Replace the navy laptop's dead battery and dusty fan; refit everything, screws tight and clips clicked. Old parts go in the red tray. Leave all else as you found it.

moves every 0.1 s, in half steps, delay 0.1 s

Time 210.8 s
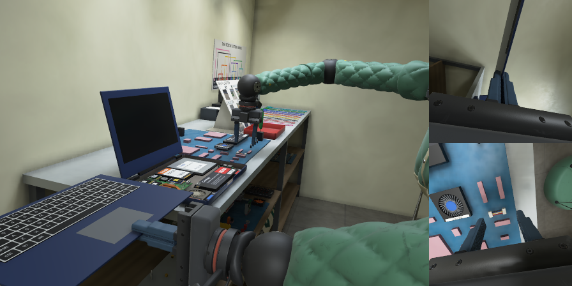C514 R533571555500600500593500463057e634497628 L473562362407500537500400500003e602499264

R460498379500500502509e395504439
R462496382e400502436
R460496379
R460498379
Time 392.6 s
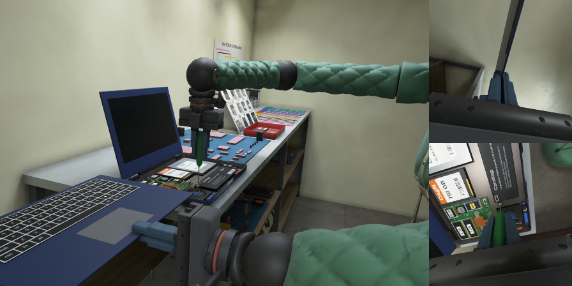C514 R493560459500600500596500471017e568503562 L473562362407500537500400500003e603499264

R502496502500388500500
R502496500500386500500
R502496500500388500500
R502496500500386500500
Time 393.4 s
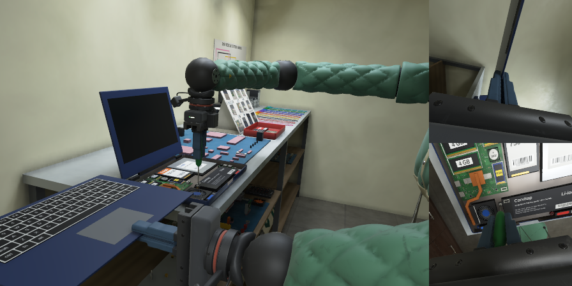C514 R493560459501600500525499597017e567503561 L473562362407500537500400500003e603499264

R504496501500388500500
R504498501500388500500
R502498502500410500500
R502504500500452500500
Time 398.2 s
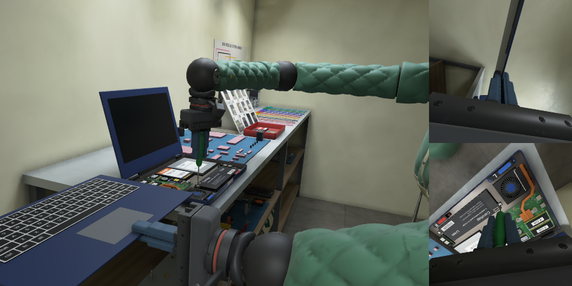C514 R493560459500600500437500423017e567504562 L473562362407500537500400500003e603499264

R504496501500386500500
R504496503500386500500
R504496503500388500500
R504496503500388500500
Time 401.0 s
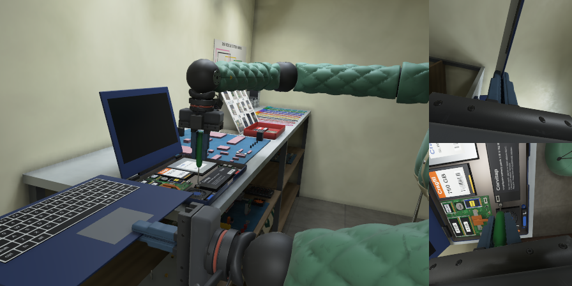C514 R493561459500600500593500463017e568505562 L473562362407500537500400500003e602499264

R504508499498616500500
R504508499498614500500e496510489
R504508499498616500500e496506489 Le489506504
R502508498498614500500e494510487
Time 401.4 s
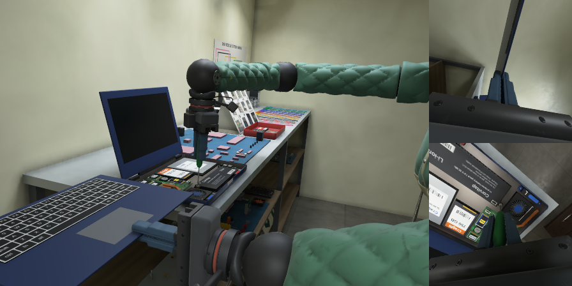C514 R493561459500600500537500407017e568505562 L473562362407500537500400500003e602499264

R502508498500616500500 Le494512501
R502508498500616500500
R502508500498596502500
R502508500498570502500
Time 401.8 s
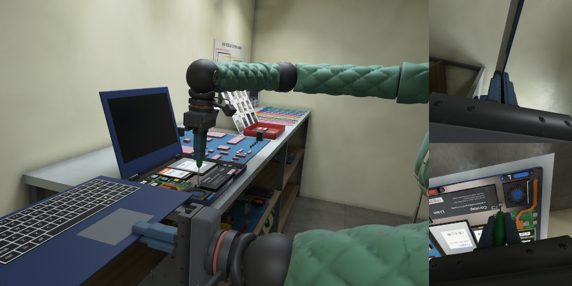C514 R493561459500600501460501408017e567505561 L473562362407500537500400500003e602499264

R502508500498550502500
R502508500500542502500
R502508500500540500500
R502508500500540500500
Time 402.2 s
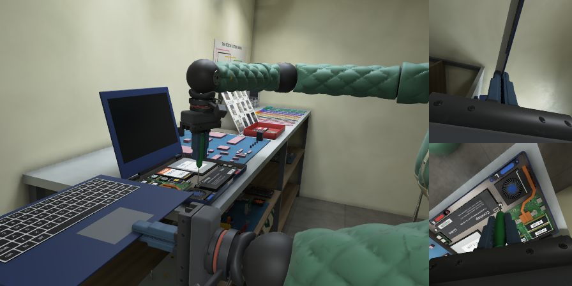C514 R493561459500600501431500427017e567506561 L473562362407500537500400500003e602499264

R504496501500488500500
hold
hold
hold
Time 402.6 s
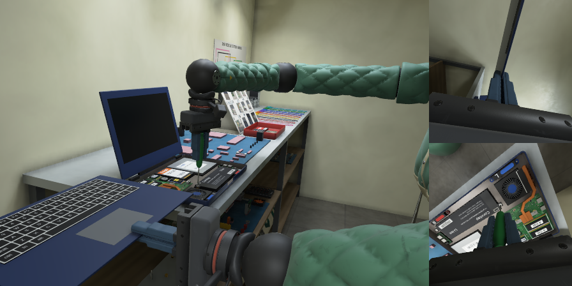C514 R493561459500600501433501426017e567505561 L473562362407500537500400500003e603499264

L504494501
R502494502
R502488502498500502500
R502482502498476502500
R502478502498434500500
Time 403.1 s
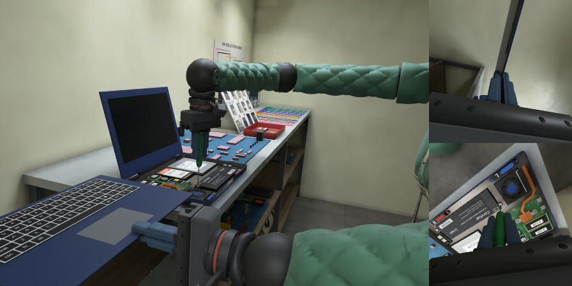C514 R493560459500600500433500426017e567505562 L473562362407500537500400500003e603499264

R500482502500402500500
R493490503500390500500
R491496505500388500500
R487498506500390500500
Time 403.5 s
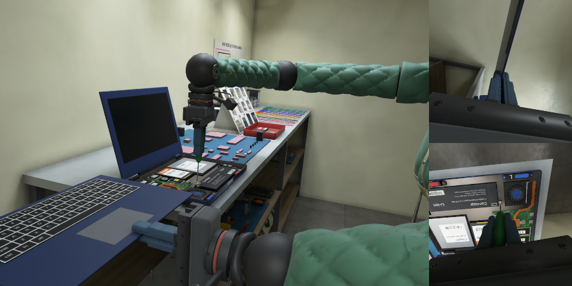C514 R492557459500600500487500401017e567504562 L473562362407500537500400500003e603499264

R484496507500390502500
R483496507498390500500
R482496509500392500500
R481498507500394500500
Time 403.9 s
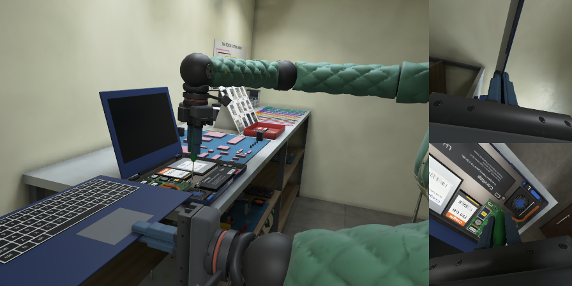C514 R489557460501600499561499421017e567503560 L473562362407500537500400500003e603499264

R479496506500394502500
R479496506500394500500
R479496506500394500500
R479498506500394500500
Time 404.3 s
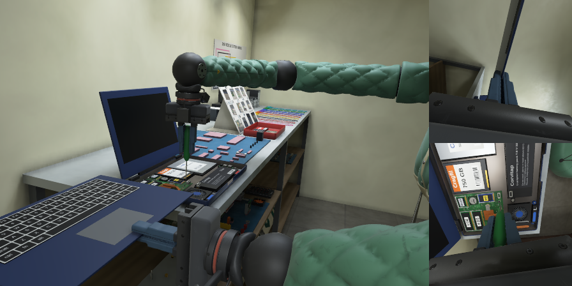C514 R484557461501600500599499485017e566503558 L473562362407500537500400500003e603499264

R481498507500392502500
R481496507500390500500
R483496505500390500500
R483496503500390500500
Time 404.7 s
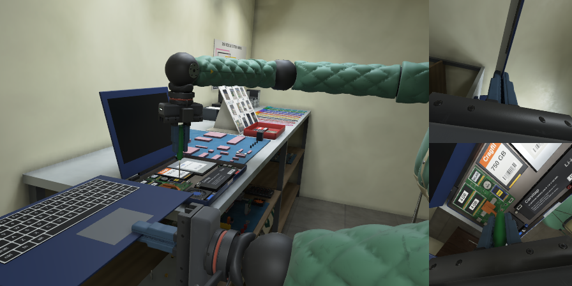C514 R479557462501600501581499559017e565503556 L473562362407500537500400500003e603499264

R487498504500388500500
R489500502500390500500
R494502501500388500500
R498500500500388500500
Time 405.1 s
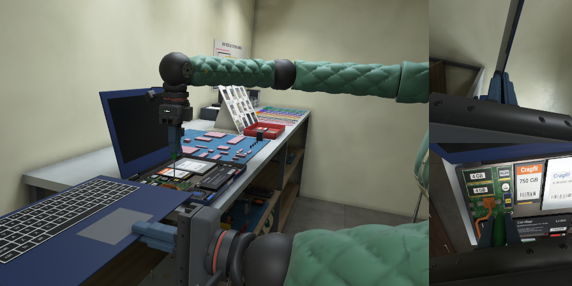C514 R475558463501600501515499599017e564502554 L473562362407500537500400500003e603499264

R500500502500388502500
R502500502500398502500
R504498503500438500500
R504496501
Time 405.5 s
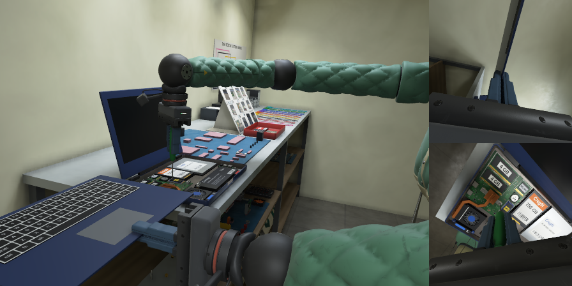C514 R475559463499600501441499581017e564503554 L473562362407500537500400500003e603499264

R502496498500496500500
hold
hold
R504498503500512500500
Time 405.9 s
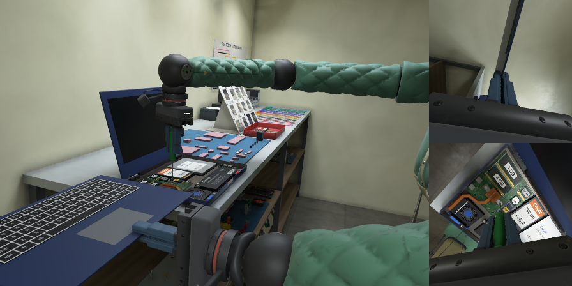C514 R475559463500600501433499574017e564503553 L473562362407500537500400500003e603499264

R504502501498522500500
R504504501498516500500
R502504500500506500500
R502502500
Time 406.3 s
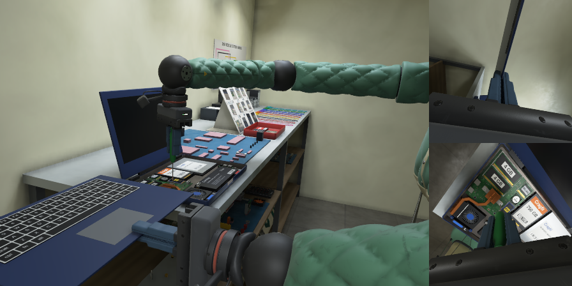C514 R475559463500600500440500580017e564503554 L473562362407500537500400500003e603499264

R504504501500508500500
R504502503500546500500
R504500503500586500500
R504500503500608500500
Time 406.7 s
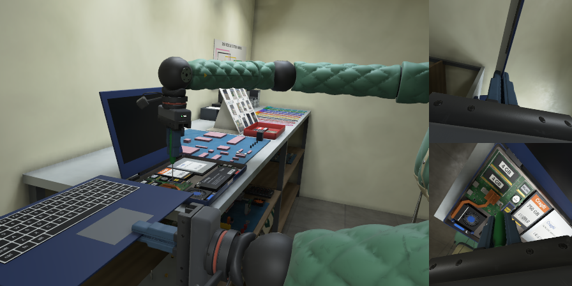C514 R475560463500600500452500588017e564504553 L473562362407500537500400500003e603499264

R504500503500612500500
R504500503500612500500
R504500503500612500500
R504500503500614500500
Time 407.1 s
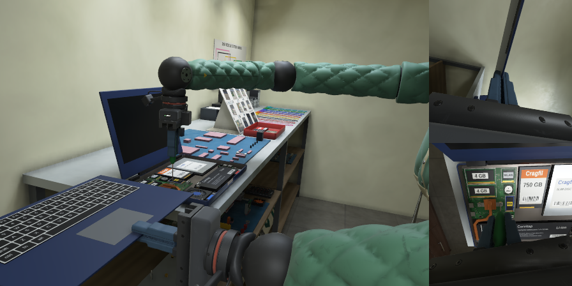C514 R475560463500600500527500596017e564504553 L473562362407500537500400500003e603499264

R504500501500616500500
R504500501500614500500
R504500501500614500500
R504500501498614500500
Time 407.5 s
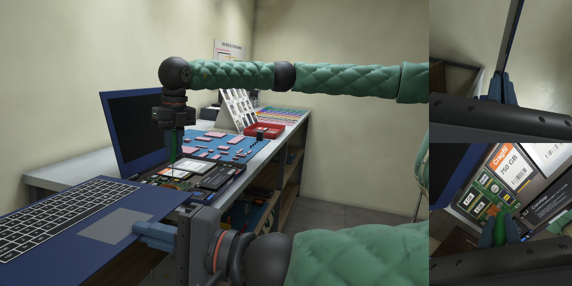C514 R475560463500600501588500547017e564504553 L473562362407500537500400500003e603499264

R504500501498616500500
R504500501500614500500
R504500499500612500500
R504500499500614500500
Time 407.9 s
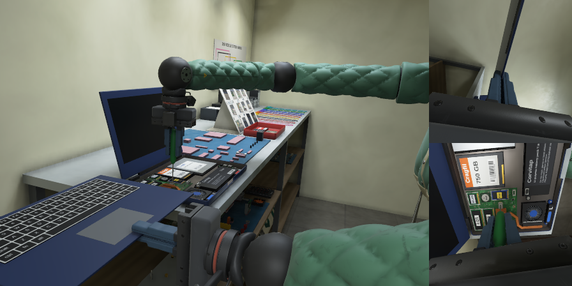C514 R475560463500600500595500468017e564505554 L473562362407500537500400500003e603499264

R504500499498614500500
R504500499498614500500
R504500499498616500500
R502500498500614500500e496520485
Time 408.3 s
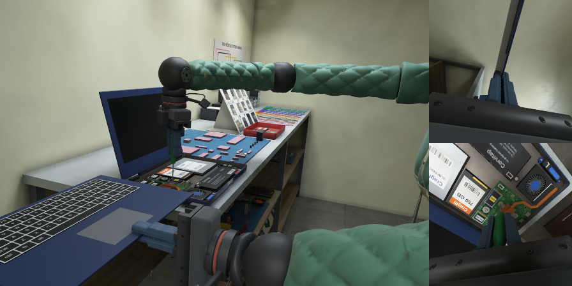C514 R475560463500600500543500410017e564505554 L473562362407500537500400500003e603499264

R502500498500614500500
R502500498500612502500
R502500498498616502500
R502500500498614502500
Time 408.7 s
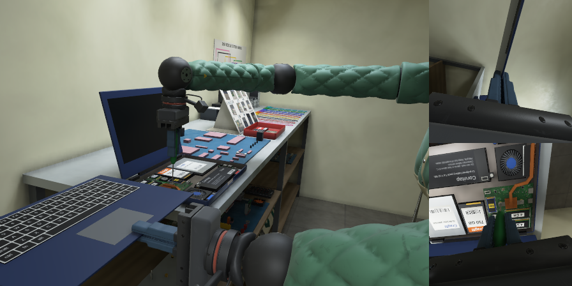C514 R475560463500600500464501407017e564506553 L473562362407500537500400500003e602499264

R502500500500614502500
R502500500500614502500
R502500500500614500500
R502500502498616500500
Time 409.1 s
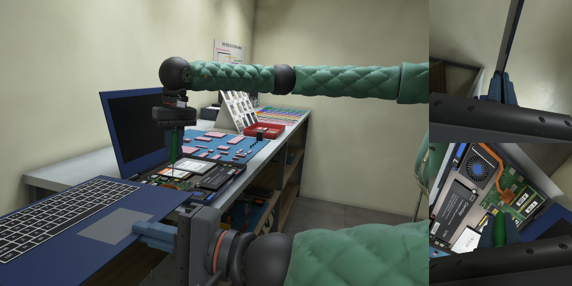C514 R475560462500600500408500461017e564507553 L473562362407500537500400500003e602499264

R502500502500616502500
R502500502500592502500
R502500500500552500500
hold
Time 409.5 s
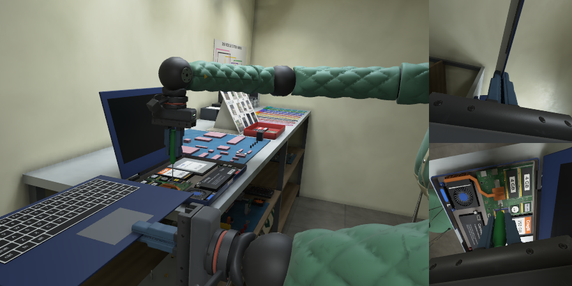C514 R475560463500600500407500536017e564508553 L473562362407500537500400500003e602499264

hold
hold
R504494501
R504492501500492502500
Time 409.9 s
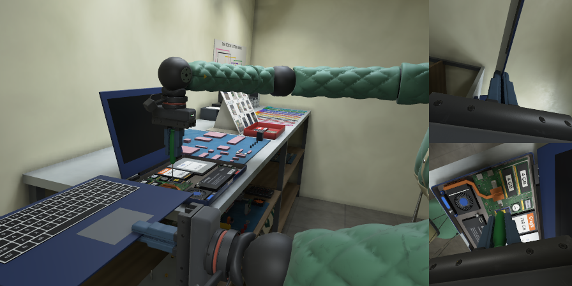C514 R475560463500600500409500542017e564508553 L473562362407500537500400500003e602499264

R502490502500456502500
R504492501500414500500
R504494501500392500500
R504498501500388500500
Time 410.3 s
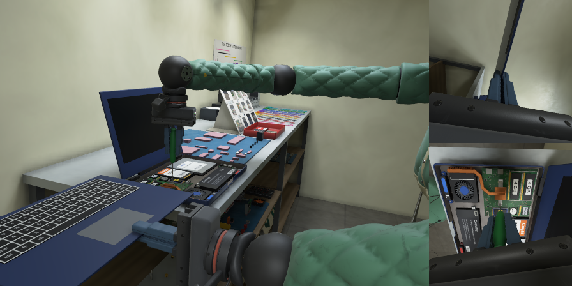C514 R475560462500600500400500503017e564508554 L473562362407500537500400500003e602499264

R504498501500388500500
R504496501500390500500
R504496501500388500500
R504496503500386502500
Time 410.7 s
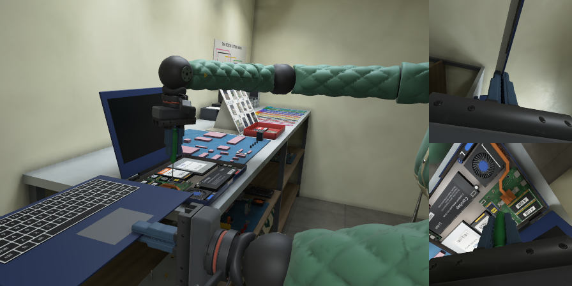C514 R475560462500600500429500430017e564507554 L473562362407500537500400500003e602499264

R504496503500388502500
R504496503500386500500
R504496501500388500500
R502496500500388500500
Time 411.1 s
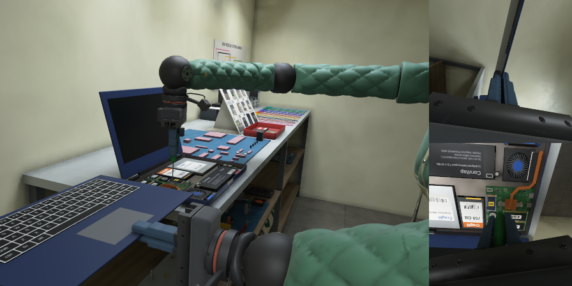C514 R475560463500600500501500400017e564506554 L473562362407500537500400500003e602499264

R502496500500388500500
R504496501500384500500
R504496503500386500500
R504496503500388500500
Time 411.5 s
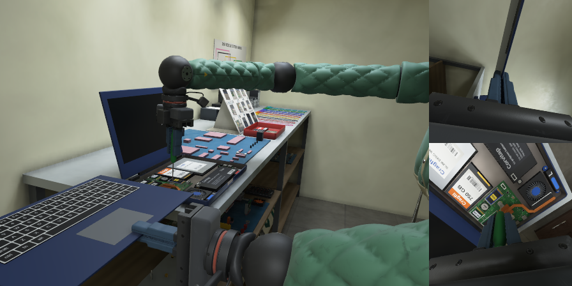C514 R475560463500600500573500431017e564505554 L473562362407500537500400500003e602499264

R502498502500388500500
R502498502500388500500
R502496502500388500500
R502494500500388500500
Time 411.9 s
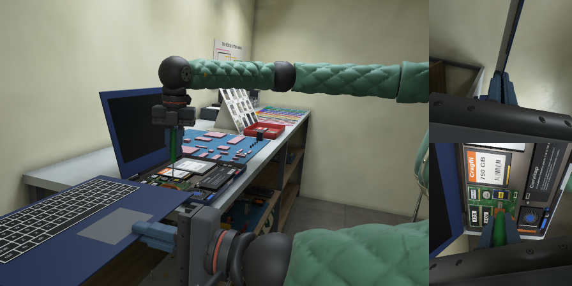C514 R475560463500600500600500506017e564504554 L473562362407500537500400500003e602499264

R502496500500388500500
R502496500500386500500
R502496502500386500500
R502496502500388500500
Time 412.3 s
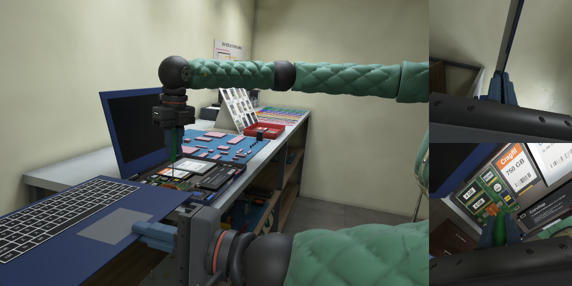C514 R475560463500600500565500576017e564504554 L473562362407500537500400500003e602499264

R502496500500388500500
R502496500500386500500
R502496500500388500500
R504496501500388500500
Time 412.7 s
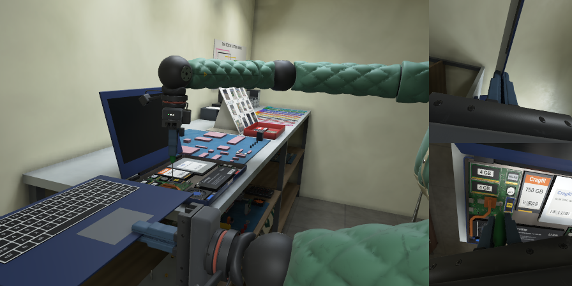C514 R475560463500600500491500600017e564503554 L473562362407500537500400500003e602499264

R504498501500406500500
R504504501500450500500
R502506500500504500500
R502502502500562500500
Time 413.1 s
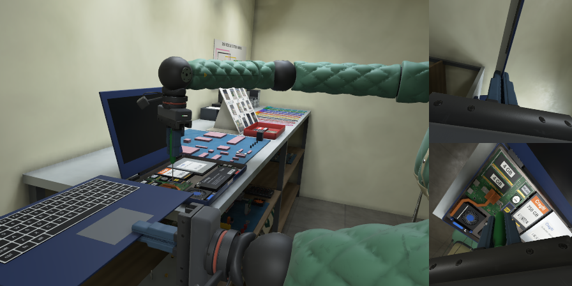C514 R475560463500600500443500582017e564503554 L473562362407500537500400500003e602499264

R504500503500598500500
R504500503500612500500
R504500503500614500500
R504500503500614500500
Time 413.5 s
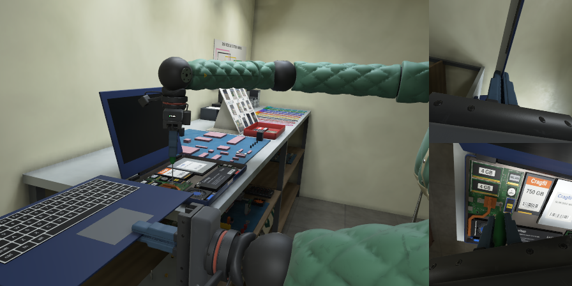C514 R475560463500600500506500600017e564504554 L473562362407500537500400500003e602499264

R504500501500614500500e493516483
R504500501500614500500
R504500501500614500500
R504500501498614500500
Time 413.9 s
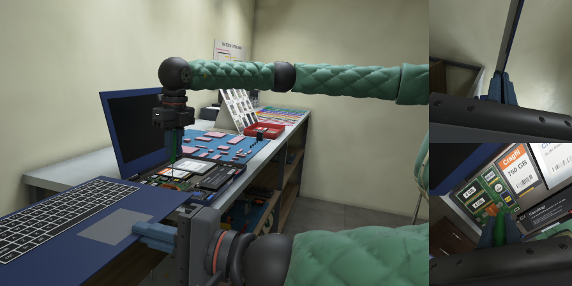C514 R475560463500600501576499565017e564505553 L473562362407500537500400500003e603500264

R506500501498616500500
R506500501500614500500
R504500501500614500500
R504500499500616500500
